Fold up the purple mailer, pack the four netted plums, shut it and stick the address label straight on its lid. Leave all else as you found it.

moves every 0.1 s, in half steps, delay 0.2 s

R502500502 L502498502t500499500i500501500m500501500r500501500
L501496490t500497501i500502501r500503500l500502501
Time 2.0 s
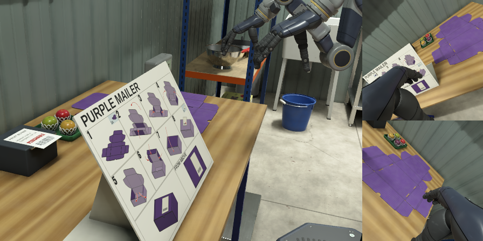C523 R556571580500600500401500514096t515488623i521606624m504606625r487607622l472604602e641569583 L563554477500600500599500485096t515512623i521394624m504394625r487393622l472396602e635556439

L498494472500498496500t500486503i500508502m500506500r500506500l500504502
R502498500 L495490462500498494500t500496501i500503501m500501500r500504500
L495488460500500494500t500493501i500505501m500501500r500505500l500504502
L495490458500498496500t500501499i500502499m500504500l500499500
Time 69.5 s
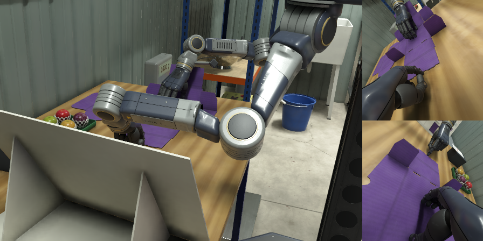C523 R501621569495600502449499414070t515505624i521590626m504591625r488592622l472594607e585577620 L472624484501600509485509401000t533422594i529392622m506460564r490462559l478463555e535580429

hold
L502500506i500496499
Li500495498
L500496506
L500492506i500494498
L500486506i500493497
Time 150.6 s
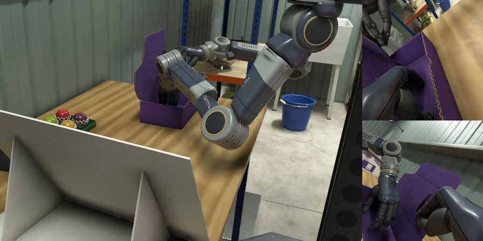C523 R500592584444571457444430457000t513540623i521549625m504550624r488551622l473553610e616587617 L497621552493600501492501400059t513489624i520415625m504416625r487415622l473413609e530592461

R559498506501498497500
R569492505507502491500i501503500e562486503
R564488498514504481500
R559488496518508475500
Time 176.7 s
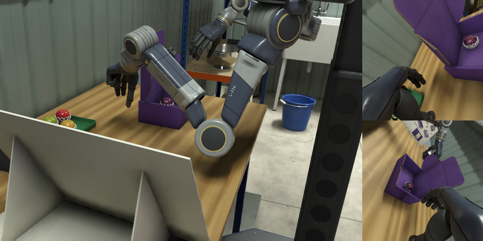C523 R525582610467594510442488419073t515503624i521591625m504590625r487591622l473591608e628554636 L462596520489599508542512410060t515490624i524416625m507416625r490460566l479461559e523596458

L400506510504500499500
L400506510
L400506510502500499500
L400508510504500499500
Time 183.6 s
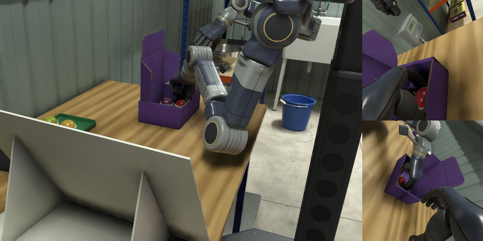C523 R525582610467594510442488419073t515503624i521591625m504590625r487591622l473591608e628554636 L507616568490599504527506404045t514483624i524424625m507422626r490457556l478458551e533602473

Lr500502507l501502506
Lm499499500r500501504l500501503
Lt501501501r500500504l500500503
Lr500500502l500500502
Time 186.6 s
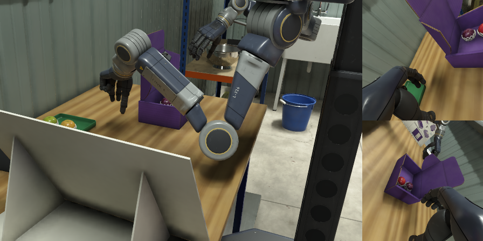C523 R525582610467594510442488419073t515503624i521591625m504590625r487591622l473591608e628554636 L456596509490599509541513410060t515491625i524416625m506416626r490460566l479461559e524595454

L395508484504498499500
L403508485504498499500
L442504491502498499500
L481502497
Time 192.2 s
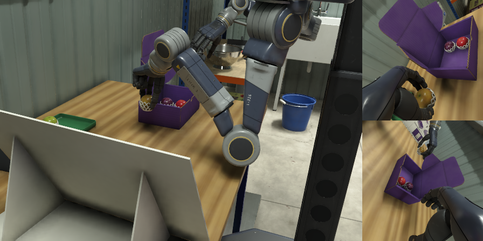C523 R525582610467594510442488419073t515503624i521591625m504590625r487591622l473591608e628554636 L483594515485599507539513409041t515483624i524428625m506426625r490458556l478458551e544604464

L546498587499510507500
L522502597499510507500e443494482
L507506598500510506500e415488482
L493516591502510506500e425486496
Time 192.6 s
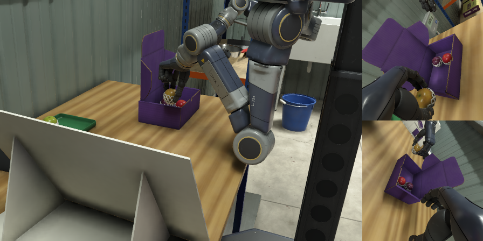C523 R525582610467594510442488420073t515503624i521591625m504590625r487591622l473591608e628554636 L498593529480598507533513407041t515483624i524428625m506426625r490458556l478458551e551605469

L483530580502508506500e450488505
L468548556502506506500
L459562532
L462564513
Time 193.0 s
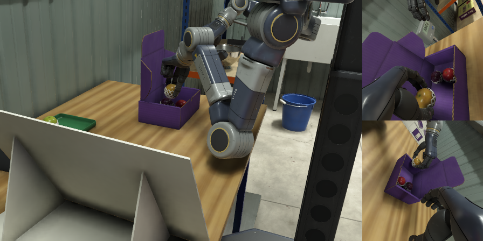C523 R525582610467594510442488419073t515503624i521591625m504590625r487591622l473591608e628554636 L497597549477597508526514404041t515483624i524428625m506426625r490458556l478458551e535602467

L472558505
L483552500
L495544498t500493499i500502500m500504499r500499500
L501524497t500498500i500501500m500501500
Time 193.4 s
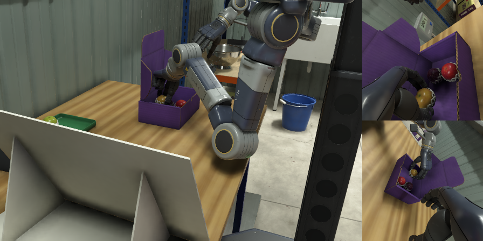C523 R525582610467594510442488419073t515503624i521591625m504590625r487591622l473591608e628554636 L490610554476597508525515404041t515483624i524428625m506426625r490458556l478458551e540603468

Lt500501500i500499500m500499500r500501500
L499500498t500502500i500498500m500498500r500501500
Lt500503500i500496500m500497500
Lt500504500i500495500m500496500
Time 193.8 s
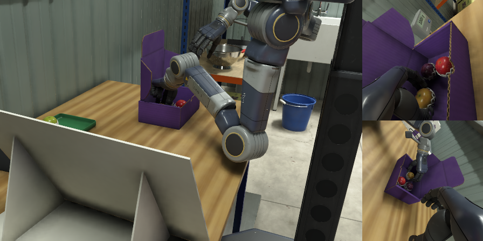C523 R525582610467594510442488419073t515503624i521591625m504590625r487591622l473591608e628554636 L489616555475597509525515404042t515484625i524428625m506425626r490458556l478458551e546604468

Lt500506500i500491500m500492500r500500503l500502504
Lt500504500r500501503l500501503
Lr500501507l501502505
Lm500499500l500500503
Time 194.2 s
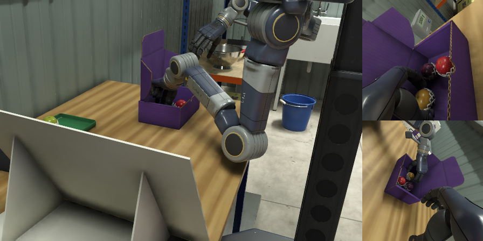C523 R525582610467594510442488419073t515503624i521591625m504590625r487591622l473591608e628554636 L489616555475597509525515404052t515488625i524421625m506420626r490458557l478459552e545604468

Ll500500503
Lr500500502l500500502
Lr500500502
Lr500500502
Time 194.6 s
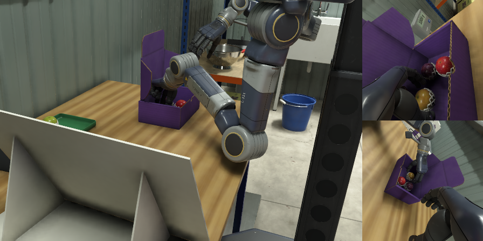C523 R525582610467594510442488419073t515503624i521591625m504590625r487591622l473591608e628554636 L489616555475597509525515404059t515490625i524417625m506416626r490459564l478460557e545604468

Ll500500501
L503492497
L507464495
L516432491l501501501
L536418481
L551422467499498498500i500499500
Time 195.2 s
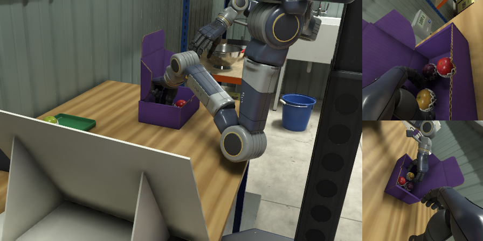C523 R525582610467594510442488419073t515503624i521591625m504590625r487591622l473591608e628554636 L489613554475597509525515404059t515490625i524417625m506416626r490459566l478460559e543604468

L543444435500494496500e519504494
L524466409500492494500e561510497
L507482394499490492500e580510511
L494490393499490492500t500501500m500499500
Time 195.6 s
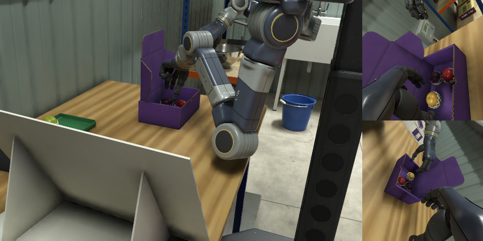C523 R525582610467594510442488419073t515503624i521591625m504590625r487591622l473591608e628554636 L498597547476597508527515405059t515490625i524416625m506416626r490460566l479461560e541604467

L471496400499490492500
L446498409501492491500
L421502432501494491500
L405504456501494493500
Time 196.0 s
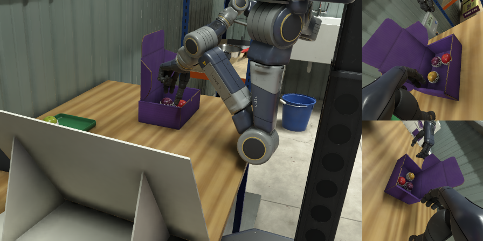C523 R525582610467594510442488419073t515503624i521591625m504590625r487591622l473591608e628554636 L497594525481598507534513407060t515491625i524416625m506416626r490460566l479461560e554605470

L395504475502496495500
L393504487501498497500
L393504491501498497500
L393504491503498497500
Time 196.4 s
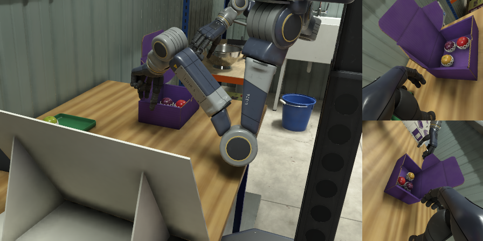C523 R525582610467594510442488419073t515503624i521591625m504590625r487591622l473591608e628554636 L477595514487599508539512409060t515491625i524416625m506416626r490460566l479461560e538602460

L393506491504498499500
L393506491504496499500e432458486
L393506491504498499500
L393506491504498499500
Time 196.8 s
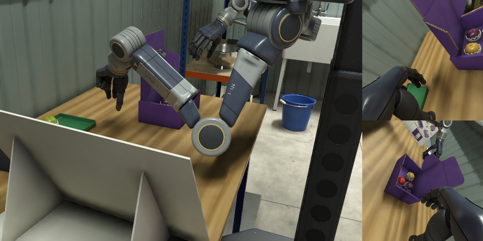C523 R525582610467594510442488419073t515503624i521591625m504590625r487591622l473591608e628554636 L453596512490599509540512409060t515491625i524416625m506416626r490460566l479461560e521593454

L393508491501498497500
L393508491501498497500
L396506492502498499500
L402508492502498499500
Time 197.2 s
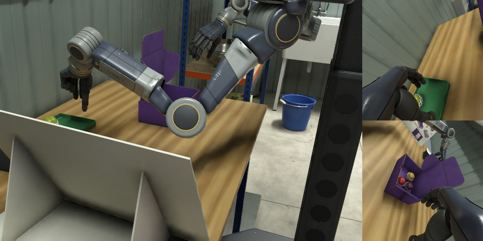C523 R525582610467594510442488419073t515503624i521591625m504590625r487591622l473591608e628554636 L429597511493599511542513410060t515491625i524416625m506416626r490460566l479461560e505582454

L439506494
L481504497
hold
L503502497
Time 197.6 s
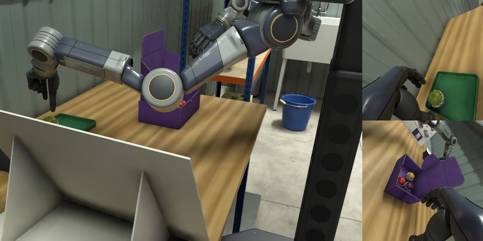C523 R525582610467594510442489419073t515503624i521591625m504590625r487591622l473591608e628554636 L410598509495599513543514411060t515491625i524416625m506416626r490460566l479461560e493569460

hold
L501504502
L497524514
L494550524
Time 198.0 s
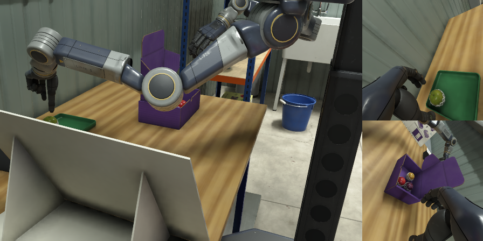C523 R525582610467594510442488419073t515503624i521591625m504590625r487591622l473591608e628554636 L409598509494599512543514411060t515491625i524416625m506416626r490460566l479461560e493569460

L496558523
L497552514
L500548504
L503542501
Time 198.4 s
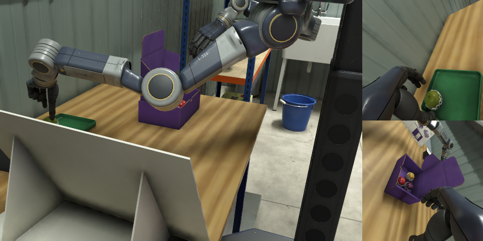C523 R525582610467594510442488419073t515503624i521591625m504590625r487591622l473591608e628554636 L408607513494599512543514411060t515491625i524416625m506416626r490460566l479461560e493570463

L502526499
hold
hold
Lt500497500i500504500m500504500
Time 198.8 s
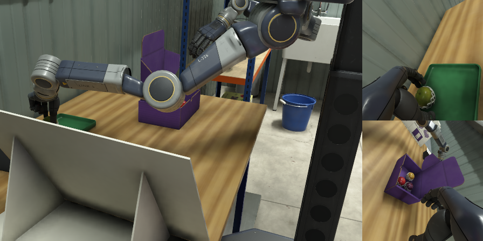C523 R525582610467594510442489419073t515503624i521591625m504590625r487591622l473591608e628554636 L407616514494599512543514411060t515491625i524416625m506416626r490460566l479461560e494572466

Lt500489500i500512500m500512500
Lt500488500i500512500m500512500
Lt500490500i500505500m500506500
Lt500500499m500501499
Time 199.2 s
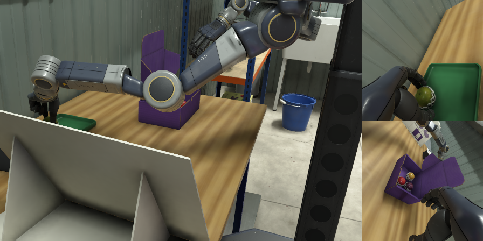C523 R525582610467594510442488419073t515503624i521591625m504590625r487591622l473591608e628554636 L407616514494599512543514411047t515485625i524424625m506423626r490460566l479461560e494572466

Lt500496499i499501500m500503499r500500499l500500499
Lt500493498i499504499m500505498r500500497l500500497
Lt500492499l501500497
Lt500492499i500505499m500506499r500500497
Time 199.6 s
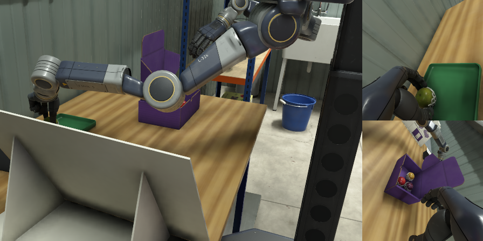C523 R525582610467594510442488419073t515503624i521591625m504590625r487591622l473591608e628554636 L407616514494599512543514411043t515483624i524426625m506425626r490460565l479461559e494572466

Lr500500497l501499498
Lt500492499l500500498
L502496499r500500497l500500498
L502472499i499503500r500500497l500500498e496490491
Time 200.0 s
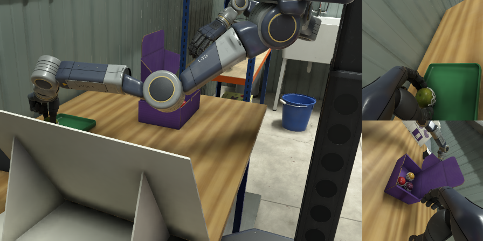C523 R525582610467594510442488419073t515503624i521591625m504590625r487591622l473591608e628554636 L407616514494599512543514411041t515483624i524428625m506426625r490460562l479460556e494572466

L504444499
L523436499r500499497l500499498
L548444500
L575462500499500503500
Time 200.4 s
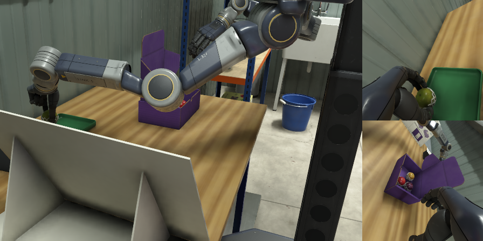C523 R525582610467594510442489419073t515503624i521591625m504590625r487591622l473591608e628554636 L408608514493599512543514411041t515483624i524428625m506426626r491460559l479460553e493571464

L595478501497502503500r499499499l500499499
L604486501499502503500
L604486501499502503500
L604488501497502503500r500498499l500499499e561544484
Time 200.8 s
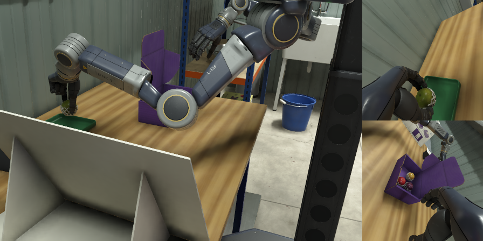C523 R525582610467594510442488419073t515503624i521591625m504590625r487591622l473591608e628554636 L425601514491599511542514410041t515483624i523428625m506426626r490458557l478459552e502580457

L604488501
L604486501498502501500
L604486501497504503500
L606488501
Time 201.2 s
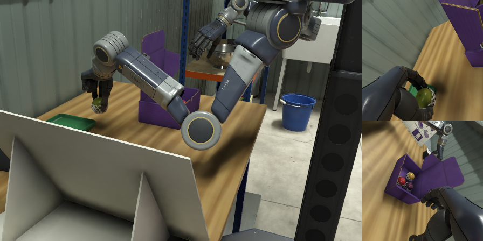C523 R525582610467594510442488419073t515503624i521591625m504590625r487591622l473591608e628554636 L448598515489599510542513410041t515483624i523428625m506426626r490457556l478458551e517591454

L606488501498502501500
L604488501496502501500
L604488501497504503500
L603488508
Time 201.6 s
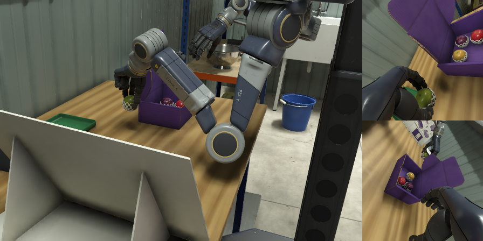C523 R525582610467594510442488419073t515503624i521591625m504590625r487591622l473591608e628554636 L470596515486599508540513409041t515482624i523428625m506426626r490457556l478458550e532599457

L600490518496504501500
L589494540496506500500
L575496563495508498500
L550498581496510495500e451492485
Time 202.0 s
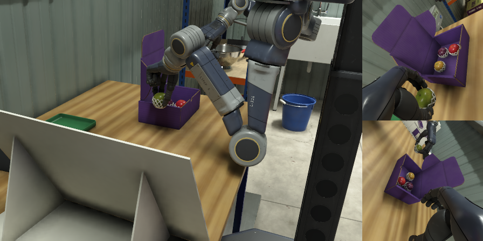C523 R525582610467594510442488419073t515503624i521591625m504590625r487591622l473591608e628554636 L492593519484599506538512408041t515483624i523428625m506426626r490457556l478458550e547604466

L528502592496512495500
L515510595498512494500
L509518593498510494500
L503542568499506496500
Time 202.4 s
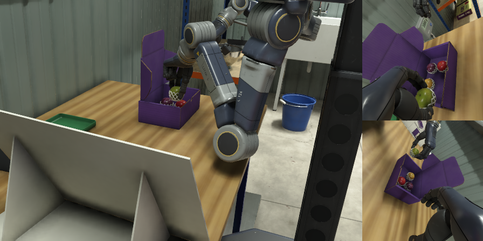C523 R525582610467594510442488419073t515503624i521591625m504590625r487591622l473591608e628554636 L502593537487599504531507405041t515482624i523428625m506426626r490457556l478458550e539603465

L495566536
L493572514502502499500
L494566502
L495556498
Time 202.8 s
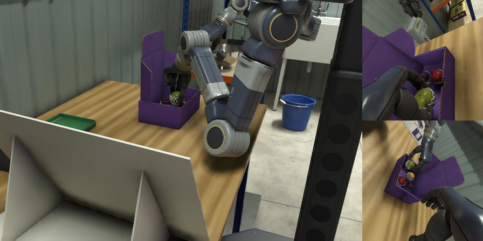C523 R525582610467594510442488420073t515503624i521591625m504590625r487591622l473591608e628554636 L502604550490599503527505404041t515482624i523428625m506426626r490457556l478458550e534602468

L497544499t500494500i500502500m500504499
L502524499t500498500i500501500m500501500
L501508497t500501500i500499500m500499500
Lt500502500i500498500m500498500
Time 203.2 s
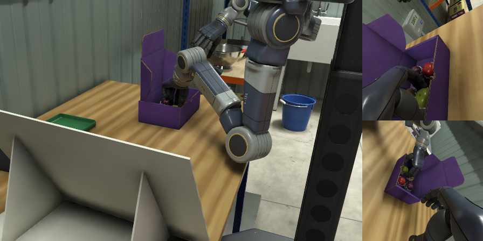C523 R525582610467594510442488419073t515503624i521591625m504590625r487591622l473591608e628554636 L501616550490599503527506404041t515483624i524428626m506426626r490457556l478458550e548605469

Lt500503500i500497500m500497500
Lt500504500i500496500m500496500
Lt501508500i500491500m500492500r500501502l500501501
Lt501508500m500494500r500502506l501502505
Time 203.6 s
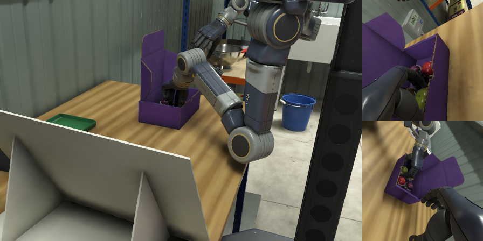C523 R525582610467594510442488419073t515503624i521591625m504590625r487591622l473591608e628554636 L501616550490599503527506404046t515485624i524425626m506423626r490457556l478458550e550605469

Lt501507500r500502504l500502504
Lt500505500r500502507l501502506
hold
Lt500501500r500501505l501500504
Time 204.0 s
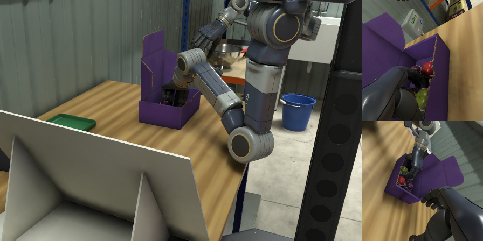C523 R525582610467594510442488419073t515503624i521591625m504590625r487591622l473591608e628554636 L501616550490599503527506404061t515493624i524417626m506417626r490459560l478460555e550605469

Lr500500502l500500502
Lt501499500
hold
L501494497t501498500
L503468497
L505436496t500497500i500499500m500499500e422486484
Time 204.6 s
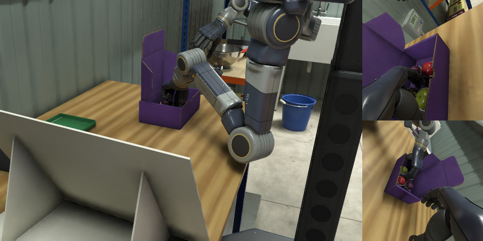C523 R525582610467594510442488419073t515503624i521591625m504590625r487591622l473591608e628554636 L501616550490599503527506404062t515494624i524417626m506417626r490460566l478461559e550605469

L510416494503498501500e409480487
L518408491507496501500t500501500i500497500m500497500
L522416489513490501500i500497500
L520432490518486501500t500503500i500497500m500497500
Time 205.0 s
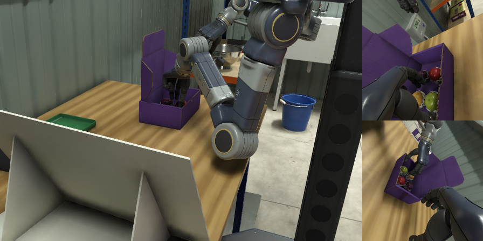C523 R525582610467594510442488419073t515503624i521591625m504590625r487591622l473591608e628554636 L502607550490599503527506404061t516492624i524416626m506416626r490460566l478461559e537602467

L518444491520484503500t500504500i500496500m500496500
L516452491523484504500
L514456492523484504500t500505500i500496500m500495500
L513456490523484504500i500497500
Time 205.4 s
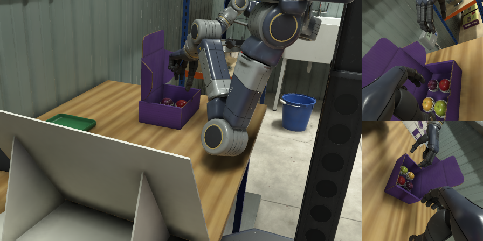C523 R525582610467594510442488419073t515503624i521591625m504590625r487591622l473591608e628554636 L506588549487598515536519408067t515494624i524412626m506412626r490460566l478461559e533601468

L514454492523484504500t500505500i500495500m500495500
L512454493523484504500
L507454497521484504500t500505500i500495500m500495500
L501452502521484504500
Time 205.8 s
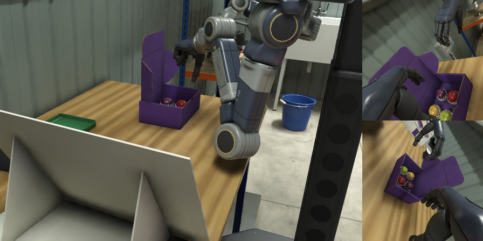C523 R525582610467594510442488419073t515503624i521591625m504590625r487591622l473591608e628554636 L509578548482593530546535418077t515499624i524407626m506407626r490460566l478461559e541604469

L483444511521484504500t500504500i500496500m500496500
L463438521520484503500t500504500i500496500m500496500
L445438530519486503500
L441442535516488502500e405456525
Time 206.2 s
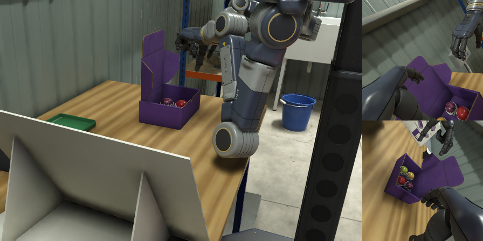C523 R525582610467594510442488419073t515503624i521591625m504590625r487591622l473591608e628554636 L508567549474587542554549432088t515505624i524402626m507402626r490460566l478461559e537603470

L462460524511492500500
hold
hold
hold
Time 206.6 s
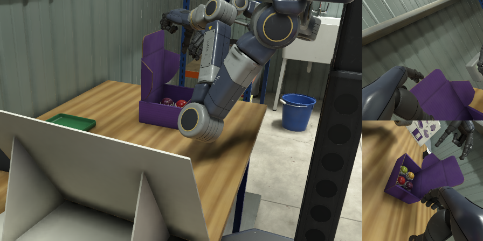C523 R525582610467594510442488420073t515503624i521591625m504590625r487591622l473591608e628554636 L497555556470582549559557442094t515508624i524399626m507399626r490460566l478461559e516595475

hold
hold
L499500496
L500502496
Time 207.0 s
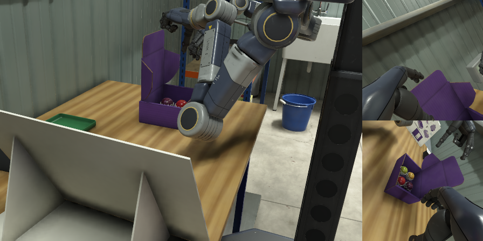C523 R525582610467594510442488419073t515503624i521591625m504590625r487591622l473591608e628554636 L497555556469581550559557443094t515508624i524399626m507399626r490460566l478461559e517595475

hold
L501500497
hold
hold
